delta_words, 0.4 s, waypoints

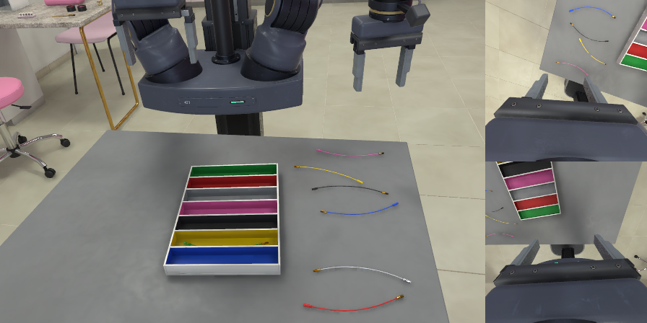R -170 247 698, 0 100 0, -99 0 13, 110. L 232 324 687, 0 100 1, -100 0 -9, 71. Camera 508, -5 58 81, 100 8 0

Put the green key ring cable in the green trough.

R left 50 away 26 tipaway 0 L left 71 down 25 near 67 tipnear 1 ccw 24 close 62
